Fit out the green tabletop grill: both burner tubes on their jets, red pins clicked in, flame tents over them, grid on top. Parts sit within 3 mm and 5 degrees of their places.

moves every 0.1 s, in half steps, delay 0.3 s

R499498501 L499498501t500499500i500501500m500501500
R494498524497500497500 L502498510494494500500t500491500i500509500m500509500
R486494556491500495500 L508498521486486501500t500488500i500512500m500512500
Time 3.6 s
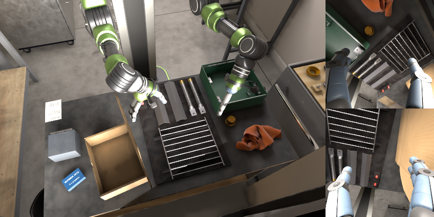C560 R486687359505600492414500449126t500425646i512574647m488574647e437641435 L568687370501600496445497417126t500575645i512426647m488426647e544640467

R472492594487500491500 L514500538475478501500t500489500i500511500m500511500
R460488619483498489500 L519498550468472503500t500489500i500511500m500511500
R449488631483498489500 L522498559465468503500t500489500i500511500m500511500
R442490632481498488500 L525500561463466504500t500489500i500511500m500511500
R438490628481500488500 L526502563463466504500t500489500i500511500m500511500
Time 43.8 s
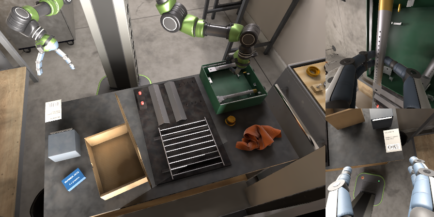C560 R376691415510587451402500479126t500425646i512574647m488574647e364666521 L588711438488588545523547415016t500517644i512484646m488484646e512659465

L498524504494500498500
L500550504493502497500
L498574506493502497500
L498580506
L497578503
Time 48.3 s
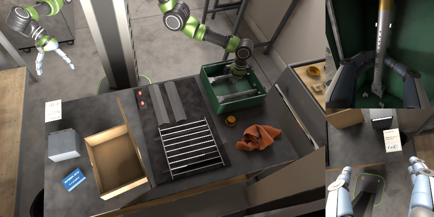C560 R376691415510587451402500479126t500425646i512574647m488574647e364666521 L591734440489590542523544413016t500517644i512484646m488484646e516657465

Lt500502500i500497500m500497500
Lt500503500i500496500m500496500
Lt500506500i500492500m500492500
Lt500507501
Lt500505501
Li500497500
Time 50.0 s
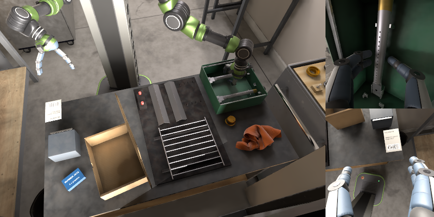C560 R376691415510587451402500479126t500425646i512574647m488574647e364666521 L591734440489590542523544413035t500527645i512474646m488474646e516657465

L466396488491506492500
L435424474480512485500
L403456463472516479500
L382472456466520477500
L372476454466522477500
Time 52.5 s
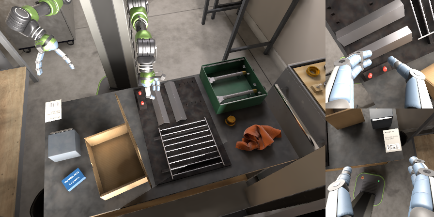C560 R376691415510587451402500479126t500425646i512574647m488574647e364666521 L487717400523597492471499404036t500527645i512474646m488474646e467669506

L455508518
hold
hold
hold
L499500502
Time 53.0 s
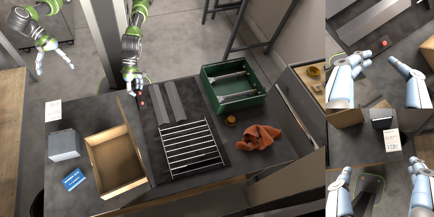C560 R376691415510587451402500479126t500425646i512574647m488574647e364666521 L466721406517597480461488409036t500527645i512474646m488474646e474664519

hold
hold
L511512485508500506500t500496500i500504500m500503500
L523524471518500514500t500495500m500504500
L535536454526500520500i500504500m500504500
L540542447529502523500t500495500i500504500m500504500
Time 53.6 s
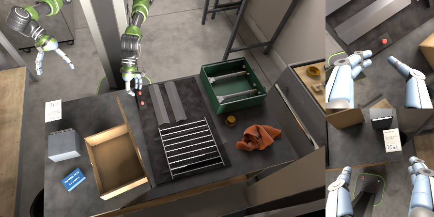C560 R376691415510587451402500479126t500425646i512574647m488574647e364666521 L466721407516597479461487409035t500527645i512474646m488474646e474664520

L535544454526502520500i500504500m500504500
L528546466520500515500t500498500i500501500m500501500
L516544483511500509500t500492497i500506498m500506498
L507540494t500497499i500502500m500502500
L502526501t500490497i500507498m500507498
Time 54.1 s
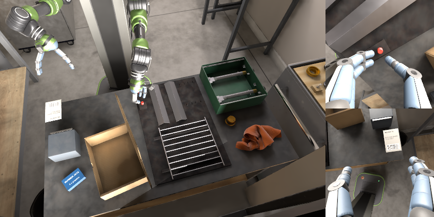C560 R376691415510587451402500479126t500425646i512574647m488574647e364666521 L472729398503600497462498408023t500520645i512480646m488480646e468669504

Lt500503502i500499501m500499501
Lt500504502m500499501
hold
hold
Lt500496500i500504500m500504500
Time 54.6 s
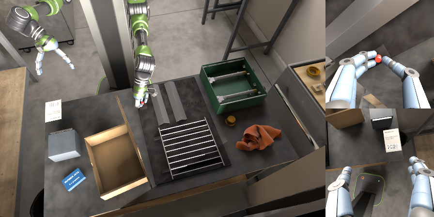C560 R376691415510587451402500479126t500425646i512574647m488574647e364666521 L474736397500600500462500408013t500514644i512484645m488484645e468670498

hold
Lt500495500m500505500
Lt500495500i500504500m500504500
Lt500496500i500504500m500504500
Lt500495500i500504500m500505500
Lt500501500i500499500m500502500
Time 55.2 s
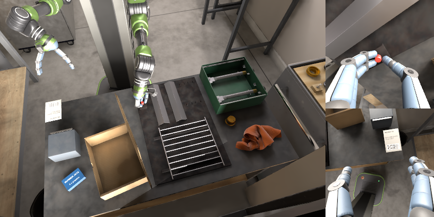C560 R376691415510587451402500479126t500425646i512574647m488574647e364666521 L473736397500600500462500408010t500514645i512486646m488486646e468670498

Lt500495498i500503499m500503499
Lt500491495i500506497m500506497
Lt500489495i500508497m500507497
Lt500492497i500506498m500506497
Lm500507497
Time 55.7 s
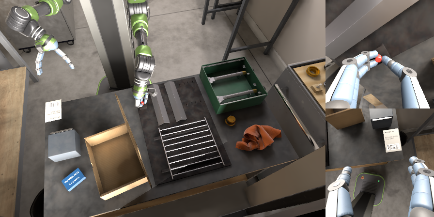C560 R376691415510587451402500479126t500425646i512574647m488574647e364666521 L473736397500600500462500408006t500511645i512488646m488489647e468670498

hold
hold
L500482500
L504466502
L518454499500498500500
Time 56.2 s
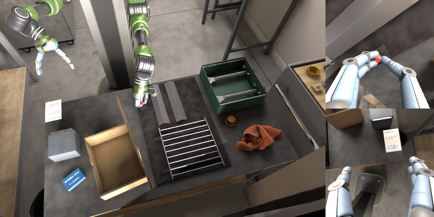C560 R376691415510587451402500479126t500425646i512574647m488574647e364666521 L473736397500600500462500408003t500510645i512489646m488489646e468670498

L539452499500496500500
L574454499500492500500
L606456502500488500500
L626456506500486500500
L635456510501484498500
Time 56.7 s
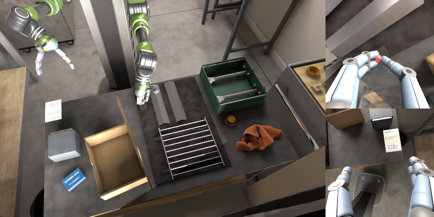C560 R376691415511587451402500479126t500425646i512574647m488574647e364666521 L477729396500600500463500407003t500510645i512489646m488489646e468670498

L635456514501486498500t500492497i500506498m500508497
L635456514501486498500t500491496i500507497m500509496
L636458512501486498500t500490495i500508497m500510496
L638458509500484500500
L638458509501484498500
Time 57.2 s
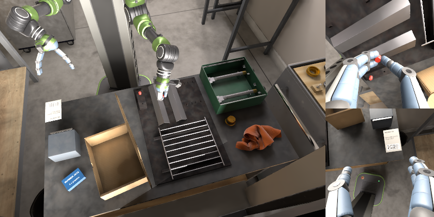C560 R376691415511587451402500479126t500425646i512574647m488574647e364666521 L503720398499600500472500404003t500509645i512489646m488489646e466671491

L638458509500484500500t500490496i500508497
L638462509503484499500
L638466507503484499500
L639474505503484499500
L640480503501484498500
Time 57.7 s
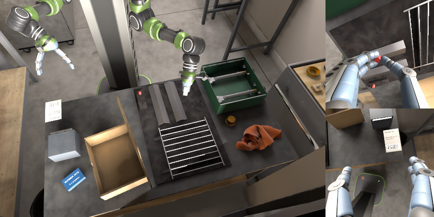C560 R376691415511587451402500479126t500425646i512574647m488574647e364666521 L531712399499600500483500401002t500509644i512490646m488489646e474671479

L641486506498484499500
L638492509499484497500
L621504512499486497500
L594518514499488497500
L558538512
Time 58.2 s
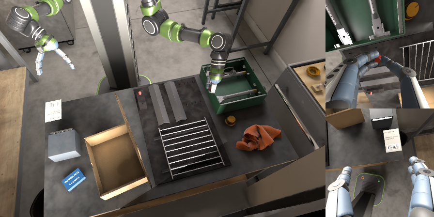C560 R376691415510587451402500479126t500425646i512574647m488574647e364666521 L560708400499600501495500400002t500509644i512490646m488489646e491667468

L525548507
L507540505
hold
hold
L497500501
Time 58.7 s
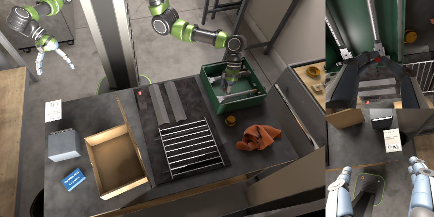C560 R376691415510587451402500479126t500425646i512574647m488574647e364666521 L576714402499600500501500400002t500509644i512490646m488489646e503663464

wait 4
L497496503
hold
hold
L497496501
hold
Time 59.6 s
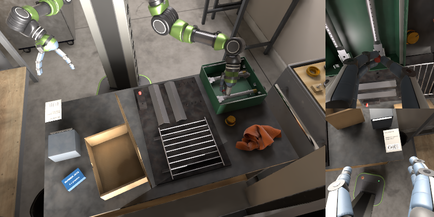C560 R376691415510587451402500479126t500425646i512574647m488574647e364666521 L576716402500600500501500400002t500509644i512490646m488489646e502663464

hold
L491518501
L483538499
L481554498
L487552501
L493540501
L497526503
L497516501t500491496i500509496m500511495
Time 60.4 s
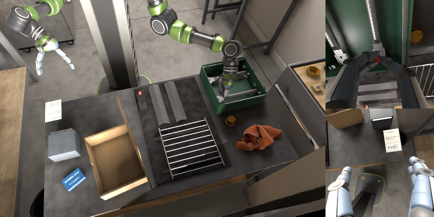C560 R376691415510587451402500479126t500425646i512574647m488574647e364666521 L574721401500600500501500400002t500509644i512490646m488489646e501664465

L499510502
L499508502
L499506502
hold
hold
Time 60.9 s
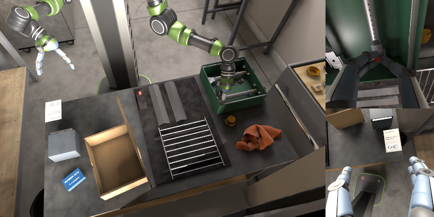C560 R376691415510587451402500479126t500425646i512574647m488574647e364666521 L574727401500600500501500400002t500509644i512490646m488489646e501664465

hold
L497498501
L496498498
hold
L498502499
L497504501
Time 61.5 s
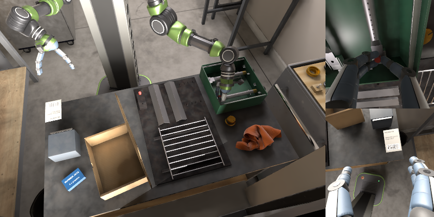C560 R376691415510587451402500479126t500425646i512574647m488574647e364666521 L574728401500600500501500400002t500509644i512490646m488490646e501664465

L497508501
L497510501
L499512502
hold
Li500507497
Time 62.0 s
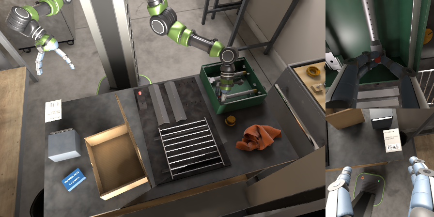C560 R376691415510587451402500479126t500425646i512574647m488574647e364666521 L573728401500600500501500400002t500509644i512490645m488490646e501664465

hold
hold
L497502503t500495498i500503499m500505498
L497496503t500499500i500500501m500500501
L497494503t500501500i500499500m500499500
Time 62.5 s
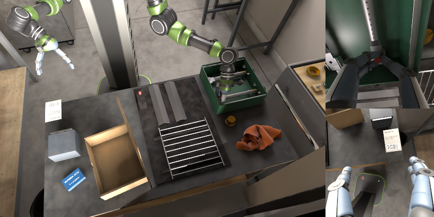C560 R376691415511587451402500479126t500425646i512574647m488574647e364666521 L573729401500600500501500400002t500509644i512491645m488490645e501664464

L499492502t500503500i500497500m500498500
L499484502500498500500m500497499
L499474502t500502500i500497500
L498468504
L497468507503500499500t500501500
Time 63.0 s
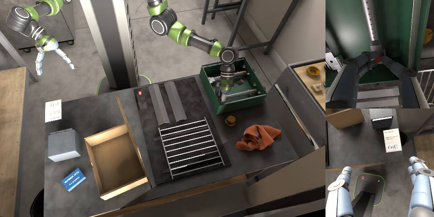C560 R376691415510587451402500479126t500425646i512574647m488574647e364666521 L573728401500600500501500400005t500511645i512489645m488489646e501664465

L497476518509500499500t500502500
L497486527515500500500t500503500m500499501
L499494528515500500500i500499501
L499500523513500501500t500502501i500498501m500499501
L498504514m500499501
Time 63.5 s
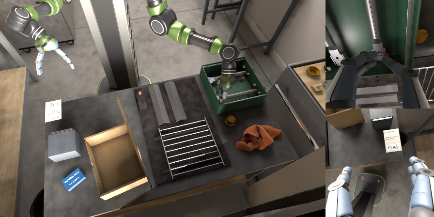C560 R376691415510587451402500479126t500425646i512574647m488574647e364666521 L573723402500600501502501400010t500514645i512486645m488486645e500664465

L499510508
L498516504
L497518501
L498516499
L498514499
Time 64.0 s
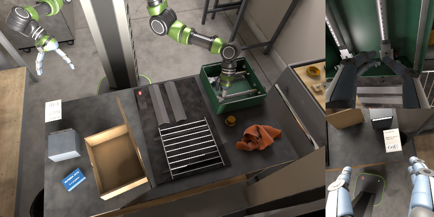C560 R376691415510587451402500479126t500425646i512574647m488574647e364666521 L573723406500600509502509400015t500517646i512485646m488484647e500664465

L498512499
L498510499
L498510499
L498510499
hold
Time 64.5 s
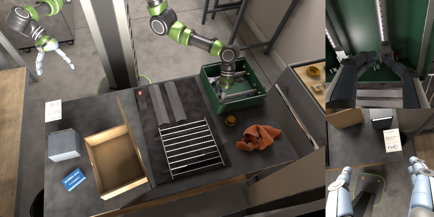C560 R376691415510587451402500479126t500425646i512574647m488574647e364666521 L573727406500600510502510400015t500517646i512485646m488484647e501664464

hold
hold
hold
L498490504t500502500i500497500m500498500
L498484504
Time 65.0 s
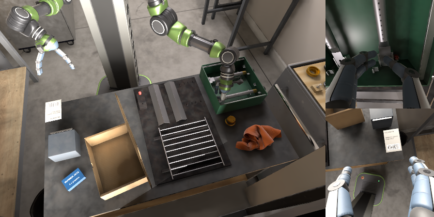C560 R376691415510587451402500479126t500425646i512574647m488574647e364666521 L573729405500600509502509400015t500517646i512485646m488484647e501664464

L498478504t500502500
L497478501497500501500
L498486488489500500500
L498496475481500498500
L499508476483500499500
L498516484
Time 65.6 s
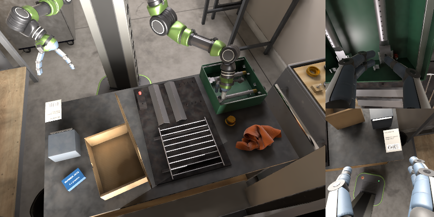C560 R376691415510587451402500479126t500425646i512574647m488574647e364666521 L573726405500600509501509400019t500519646i512482646m488482647e501664464

L500518496496500500500
L498516499
L499510502
hold
hold
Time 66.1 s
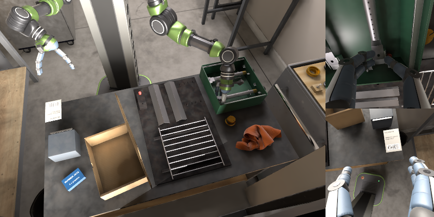C560 R376691415510587451402500479126t500425646i512574647m488574647e364666521 L573729401500600501501501400020t500519646i512482646m488482647e501664465

hold
L501486503t500504500i500496500m500496500
L504476506499500502500t500513500i500488500m500488500
L508476508498498504500t500520500i500480500m500480500
L507482509499496508500t500526500i500475500m500474500
L506492511497494512500t500527500i500472500m500472500
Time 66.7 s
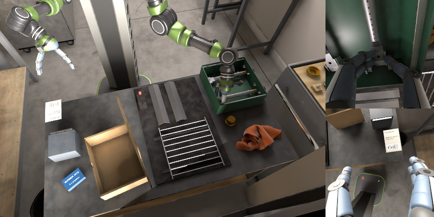C560 R376691415510587451402500479126t500425646i512574647m488574647e364666521 L574730401500600500501500400021t500519646i512481646m488482647e501664465

L504496510497494512500
L505498509496494514500t500518499
L507500505497494512500t500516497m500495499
L507500505497494512500t500515497
L507500503497492512500t500514497
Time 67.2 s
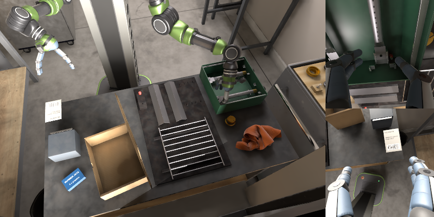C560 R376691415510587451402500479126t500425646i512574647m488574647e364666521 L575727403494600499504499400080t500546647i512449647m488450647e503663465

L509500504497492512500
L509500504496492514500t500512498
L509500504498492514500
L508500506499492513500t500509498
L507500505499492513500t500507498
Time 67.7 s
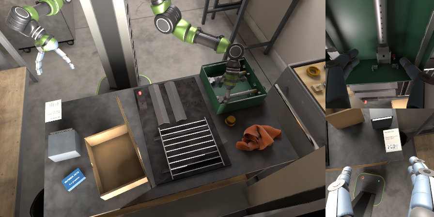C560 R376691415511587451402500479126t500425646i512574647m488574647e364666521 L575727405486599496508497400094t500556646i512445647m488445646e506662465

L506500507497492512500t500506498
L506500507496492514500t500504498
L506500507496492514500t500502499
L505500509497494512500t500500499
L504500510497494512500t500499500
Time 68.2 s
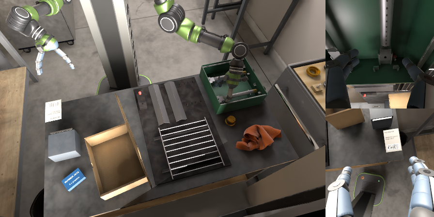C560 R376691415510587451402500479126t500425646i512574647m488574647e364666521 L576728407477597494512497401100t500562645i512445647m488445646e511660465

L504500510497494512500t500496501
L502500510497494512500t500495502
L501502509498496510500t500495502
hold
hold
